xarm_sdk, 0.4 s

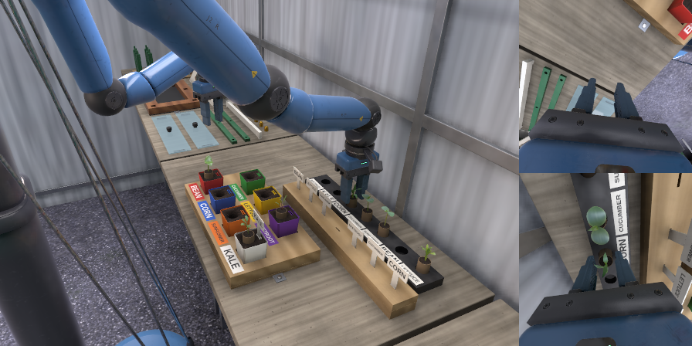R 622 -165 902, 0 0 -100, -99 17 0, 35. L 454 282 1001, 0 0 -100, -98 -17 0, 35. Base. Camera -31 -737 1457, 47 73 -50, 84 -55 -1
right.set_servo_cartesian([622.2, -164.9, 901.6, 179.8, 0.0, -99.9])
right.set_gripper_position(318)
left.set_servo_cartesian([453.8, 281.7, 1001.3, 179.9, -0.1, -80.1])
left.set_gripper_position(320)
base.move(0.0, 0.0, 0.0)

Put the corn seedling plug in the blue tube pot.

right.set_servo_cartesian([622.1, -164.9, 896.5, 180.1, 0.1, -99.9])
left.set_servo_cartesian([453.6, 281.7, 1001.3, 179.9, -0.1, -80.0])
base.move(0.0, -0.1, 0.0)
